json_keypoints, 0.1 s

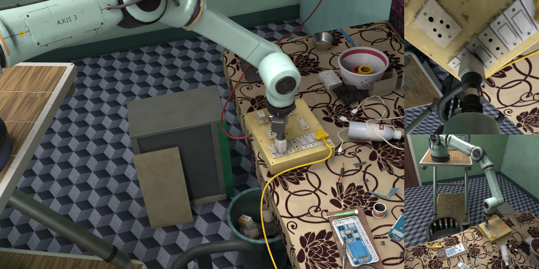R 798 329 84, 0 0 -100, 100 -8 0, 0. Camera 861 -598 1009, -20 69 -69, 98 17 -11
{"arm": {"points": [798.3, 328.9, 203.6, 788.4, 329.6, 83.6, 808.3, 328.0, 83.6]}}

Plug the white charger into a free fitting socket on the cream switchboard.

{"arm": {"points": [799.0, 329.2, 208.5, 789.0, 329.9, 88.5, 808.9, 328.3, 88.5]}}
